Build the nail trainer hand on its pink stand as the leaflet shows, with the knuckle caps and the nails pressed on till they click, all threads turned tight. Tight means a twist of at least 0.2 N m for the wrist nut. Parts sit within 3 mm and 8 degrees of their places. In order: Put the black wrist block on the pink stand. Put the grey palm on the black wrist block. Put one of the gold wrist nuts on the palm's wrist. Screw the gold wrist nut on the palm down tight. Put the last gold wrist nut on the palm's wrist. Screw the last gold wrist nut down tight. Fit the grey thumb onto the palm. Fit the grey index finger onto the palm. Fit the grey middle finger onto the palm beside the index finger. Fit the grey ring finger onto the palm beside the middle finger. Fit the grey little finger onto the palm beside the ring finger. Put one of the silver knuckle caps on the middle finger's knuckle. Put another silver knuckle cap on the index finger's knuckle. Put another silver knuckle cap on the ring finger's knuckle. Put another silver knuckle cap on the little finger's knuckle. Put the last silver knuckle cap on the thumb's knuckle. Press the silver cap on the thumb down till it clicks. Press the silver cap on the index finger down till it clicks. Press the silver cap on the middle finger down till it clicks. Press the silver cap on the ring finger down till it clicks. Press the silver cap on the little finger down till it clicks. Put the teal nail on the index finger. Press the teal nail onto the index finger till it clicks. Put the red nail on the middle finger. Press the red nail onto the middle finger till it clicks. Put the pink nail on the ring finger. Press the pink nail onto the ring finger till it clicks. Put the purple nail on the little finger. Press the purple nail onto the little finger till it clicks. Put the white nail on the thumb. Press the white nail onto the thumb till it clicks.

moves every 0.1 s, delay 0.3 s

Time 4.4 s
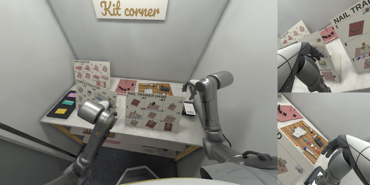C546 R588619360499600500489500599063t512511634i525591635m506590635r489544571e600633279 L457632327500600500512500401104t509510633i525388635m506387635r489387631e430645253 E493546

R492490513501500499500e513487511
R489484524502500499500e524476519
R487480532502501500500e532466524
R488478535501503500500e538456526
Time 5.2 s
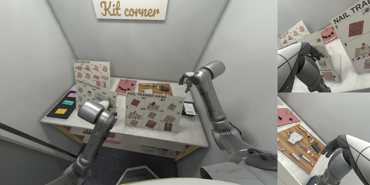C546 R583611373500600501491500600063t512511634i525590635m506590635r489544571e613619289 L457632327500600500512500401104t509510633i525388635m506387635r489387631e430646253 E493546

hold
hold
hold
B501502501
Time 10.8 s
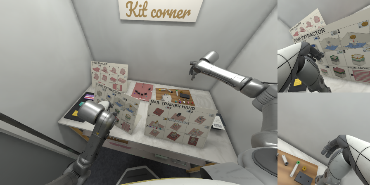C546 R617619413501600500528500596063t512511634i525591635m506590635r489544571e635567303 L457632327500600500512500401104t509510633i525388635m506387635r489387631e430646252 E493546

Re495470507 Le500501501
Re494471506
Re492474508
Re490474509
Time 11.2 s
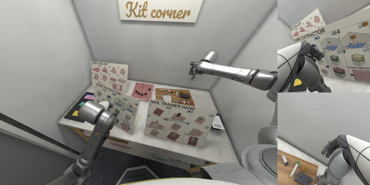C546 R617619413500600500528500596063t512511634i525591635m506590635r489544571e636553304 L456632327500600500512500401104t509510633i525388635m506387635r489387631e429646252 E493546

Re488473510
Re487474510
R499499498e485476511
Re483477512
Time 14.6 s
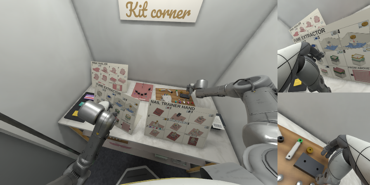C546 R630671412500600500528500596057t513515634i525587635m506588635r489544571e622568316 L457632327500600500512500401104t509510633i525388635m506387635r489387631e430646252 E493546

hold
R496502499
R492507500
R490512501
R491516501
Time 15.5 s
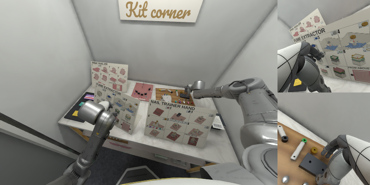C546 R626675413500600500528500596057t513515634i525587635m506588635r489544571e620572317 L457632327500600500512500401104t509510633i525388635m506387635r489387631e430646252 E493546

R499503498
R499501498
hold
hold
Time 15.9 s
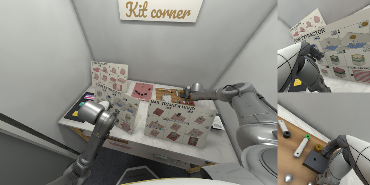C546 R626681413500600500528500596057t513515634i525587635m506588635r489544571e617578317 L457632327500600500512500401104t509510633i525388635m506387635r489387631e430646252 E493546

Rt500502500i500498500m500499501
Rt501505500i500495500m500496500
hold
Rt501505500i500495500m500495500
Rt501504500i500495500m500496500
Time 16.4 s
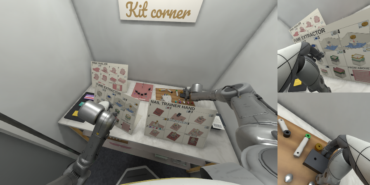C546 R626682414500600500528500596055t513515634i525586635m506587635r489544571e616579317 L457632327500600500512500401104t509510633i525388635m506387635r489387631e430646252 E493546

Ri500495500m500496500
Rt500499500i500501500m500495500
Rt500506499i500497499m500498499
Rt502520496i499490498m500493498r500500498
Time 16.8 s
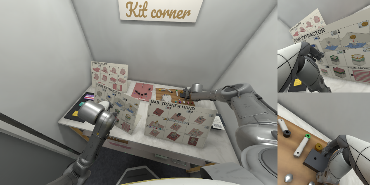C546 R626682414500600500528500596046t513519634i525581636m506582635r489544571e616579317 L457632327500600500512500401104t509510633i525388635m506387635r489387631e430646252 E493546

Rt503533491i499484497m500487496r500500497
R499496498t503536489i498482496m500484495r500500497
R499490498t503535490i498481496m500483495r500500497
R498481498t503535490r500500497
R497469498500499500500t503535489r500500497
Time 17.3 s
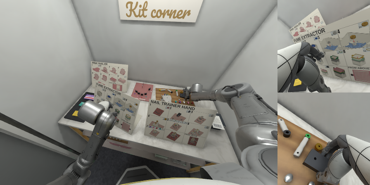C546 R626682413500600500528500596043t514521634i526580635m507580635r489544570e616579317 L457632327500600500512500401104t509510633i525388635m506387635r489387631e430646252 E493546

R495458498500497500500t503535489r500501497e511462501
R487450499500496500500t503535489r500501497e509455502
R477449500500495500500t503535489r500501497
R465456502499494501500t503535489r500501497
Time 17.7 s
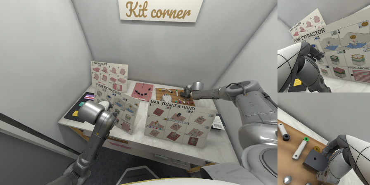C546 R625675414500600500528500596042t514522634i526579635m507580635r489544566e620573316 L457632327500600500512500401104t509510633i525388635m506387635r489387631e429646252 E493546

R455466504499494501500t503535489
R448478505499494500500t503535489r500501498
R443488506499494500500t504535489r500501499e480492516
R442494506500494500500t504535489e477497518
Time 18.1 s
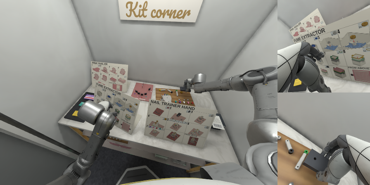C546 R617656415500600501521499598042t514522634i526579635m507580635r489545562e624556316 L456632327500600500512500401104t509510633i525388635m506387635r489387631e429646252 E493546

R442497506500494500500t504535489
R443498505500493500500t504535489
R442498506500494500500t504535489
R443498506500494500500t504535489e469505519
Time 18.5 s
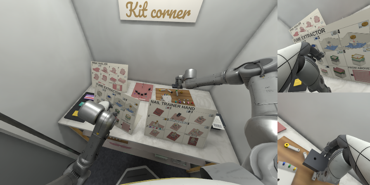C546 R595650418500600500513500599042t514522634i526579635m507580635r489546560e618551321 L457632327500600500512500401104t509510633i525388635m506387635r489387631e430646252 E493546

R443498506500494500500t504535489e467504518
R443498506500494500500t504535489e466506517
R443498505500494500500t504535489e464505516
R447499505501495500500t504535489e464505514
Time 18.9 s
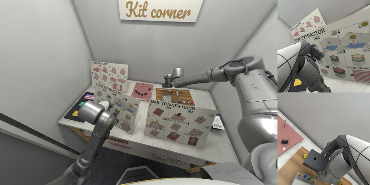C546 R571650421500600500504500600042t514522634i526579635m507580635r489546560e607553328 L457632327500600500512500401104t509510633i525388635m506387635r489387631e430646252 E493546

R453499504501495500500t504535489
R464498503t504535489
R475498501500498501500t504535489
R488498500t504535489
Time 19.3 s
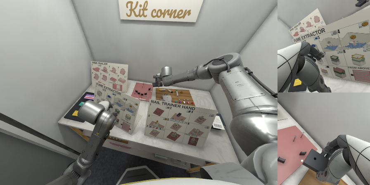C546 R548650424500600500495500600042t514522634i526579635m507580635r489546560e594554334 L457632327500600500512500401104t509510633i525388635m506387635r489387631e430646252 E493546

R496499499501499500500t504535489
Rt504535489
R500499498t504535489
Rt504535489
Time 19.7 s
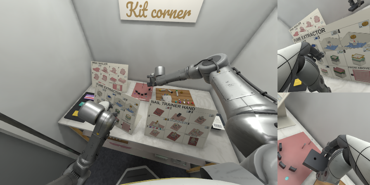C546 R537650425500600499492500600042t514522634i526579635m507580635r489546560e587556337 L457632327500600500512500401104t509510633i525388635m506387635r489387631e430646252 E493546

R501498498t504535489 B500500501
R504498497500501500500t504535489 B501500503
R507498496t504535489 B501499505
R509499495500501500500t504535489 B502499507
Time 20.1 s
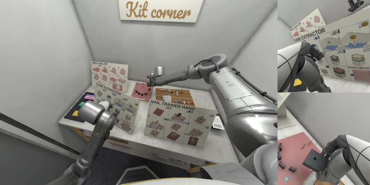C546 R537650425500600500491500600042t514522634i526579635m507580635r489546560e587556337 L457632327500600500512500401104t509510633i525388635m506387635r489387631e430646252 E493546

R513499494500502500500t504535489 B502499509
R516499493t504535489 B503499511
R517499491499503500500t504535489e509497498 B503498513
R519499490499503500500t504535489e511495496 B504498514
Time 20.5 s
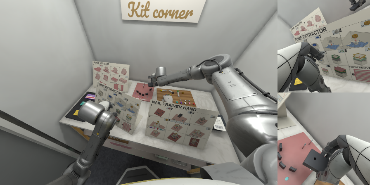C546 R540650424500600500493500600042t514522634i526579635m507580635r489546560e590556336 L457632327500600500512500401104t509510633i525388635m506387635r489387631e430646252 E493546

R521499489500503500500t504535489 B504498516
R524498489500504500500t504535489 B505498518
R525499487500504500500t504535489 B505497520
R526499486500504500500t504535489 B505497520
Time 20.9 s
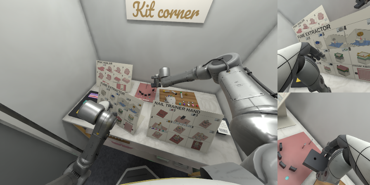C546 R548650421500600500497500600042t514522634i526579635m507580635r489546560e596554333 L457632327500600500512500401104t509510633i525388635m506387635r489387631e430646252 E493546

R528499485500504500500t504535489 B505497521
R529498484500504500500t504535489e519495490 B505498523
R529499483499505500500t505535489 B506497524
R529499482499505500500t505535489 B506497524
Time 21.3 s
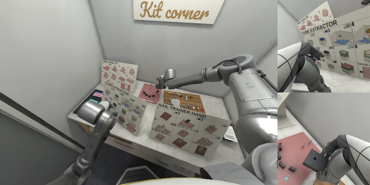C546 R559650416500600500503500600042t514522634i526579635m507580635r489546560e605554329 L457632327500600500512500401104t509510633i525388635m506387635r489387631e430646252 E493546

R530499481500505500500t505535489 B506497524
R531499481500505500500t505535489 B506497525
R530498480500505500500t505535489 B506497525
R529498479500505500500t505535489 B506497525
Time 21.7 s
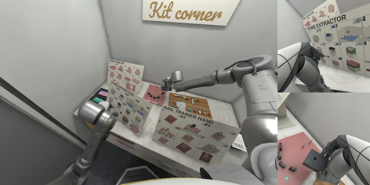C546 R571650409500600500510500600042t514522634i526579635m507580635r489546560e615552323 L457632327500600500512500401104t509510633i525388635m506387635r489387631e430646252 E493546

R528499478499505500500t505535489m498483494e517494485 Le500501501 B506497525
R527499479499505500500t505535489e516494485 B506497524
R526499480500504500500t505535489e516495484 B506497523
R525499479500504500500t505535489m500483495 B506497523
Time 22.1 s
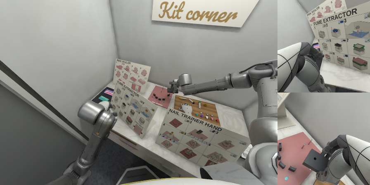C546 R584650401500600500517500599042t514522634i526579635m507580635r489546560e625551315 L457632327500600500512500401104t509510633i525388635m506387635r489387631e430646252 E493546

R524499479500504500500t505535489 B506497522
R523499480499504500500t505535489 B505497521
R521498481499504500500t505535489 B505497519
R518498482500504500500t505535489i498481495 B505498518
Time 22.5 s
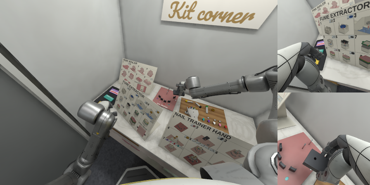C546 R595650393499600500524500597042t514522634i526580635m506580635r489546560e632548307 L457632327500600500512500401104t509510633i525388635m506387635r489387631e430646253 E493546

R517499483500504499500t505535489 B504498517
R514499485500503499500t505535489 B503498516
R513498486500503500500t505535489 B503498513
R512498487t505535489 B503499511
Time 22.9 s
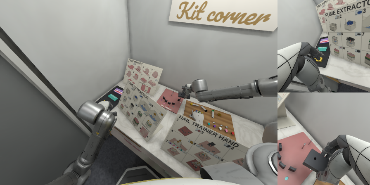C546 R604650385499600500529500596042t514522634i526579635m507580635r489546560e638547301 L456632327500600500512500401104t509510633i525388635m506387635r489387631e430646253 E493546

R510499489500502500500t505535489 B503499510
R506499491t504535489 B502499508
R504499494t504535489 B501499505
R503498496t504535489 B501499503
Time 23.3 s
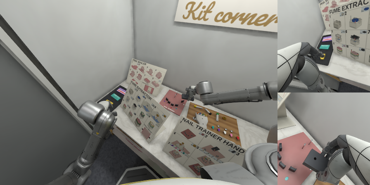C546 R610650380500600500532500595042t514522634i526579635m507580635r489546560e641545296 L456632327500600500512500401104t509510633i525388635m506387635r489387631e430646253 E493546

R501498497t504535489
Rt504535489
Rt504535489
Rt504535489
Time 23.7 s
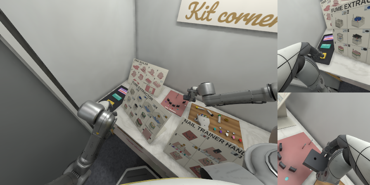C546 R612650378500600500534500594042t514522634i526579635m507580635r489546560e642545294 L457632327500600500512500401104t509510633i525388635m506387635r489387631e430646253 E493546

Rt504535489
Rt504535489
Rt504535489
Rt504535489
Rt504535489
Rt504535489
Rt504535489
Rt504535489 L499500499
R499498499t504535489e500502500 L499503499e500503501
Rt504535489e500503499 L499507498e500507502
Rt504535489e501504498 L499510498e501511502
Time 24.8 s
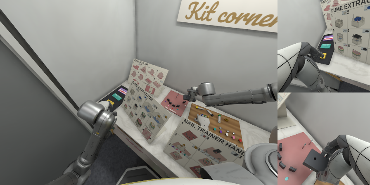C546 R612650378500600500534500594042t514522634i526579635m507580635r489546560e642545294 L456632327500600500512500401104t509510633i525388635m506387635r489387631e430646253 E493546

R499497498t504535489e501506497 L499513499e501514502
Rt504535489e501507496 L499516499e501517502
Rt504535489e501508496 L499518499e500519502
Rt504535489e501510495 L499519499e500520502
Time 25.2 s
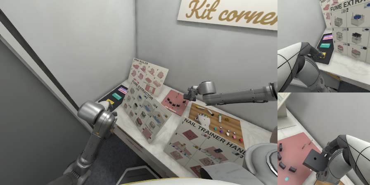C546 R612647378500600500534500594042t514522634i526579635m507580635r489546560e642543294 L456632327500600500512500401104t509510633i525388635m506387635r489387631e430646252 E493546

Rt504535489e501510495 L499520499e500520502
Rt504535489e501511495 L499520499e501521502
Rt504535489e501511495 L499518499e501519502
R499499499t504535489e501510496 L499517498e500517502
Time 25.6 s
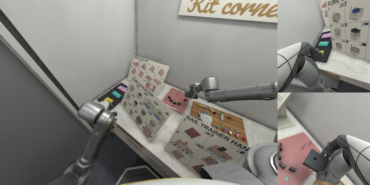C546 R612639378500600500534500594042t514522634i526579635m507580635r489546560e643539291 L456632327500600500512500401104t509510633i525388635m506387635r489387631e430646253 E493546

Rt504535489e500509498 L499515498e500515501
Rt504535489e500507498 L499512499e500512501
Rt504535489e500506499 L500508499e501508502
Rt504535489 L500504499e500505501
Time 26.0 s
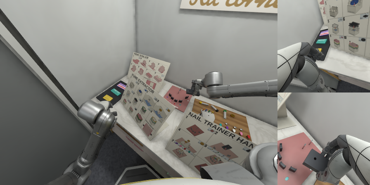C546 R612631378500600500534500594042t514522634i526579635m507580635r489546560e644535288 L456632327500600500512500401104t509510633i525388635m506387635r489387631e430646253 E493546

R499499499t504535489
Rt504535489 L499500499
Rt504535489
Rt504535489
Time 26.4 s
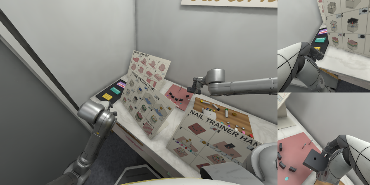C546 R612627378500600500534500594042t514522634i526579635m507580635r489546560e644533287 L457631327500600500512500401104t509510633i525388635m506387635r489387631e430645253 E493546

Rt504535489
Rt504535489 E493499
Rt504535489 E472497
Rt504535489 E439494
Rt504535489 E406492
Rt504535489 E381489
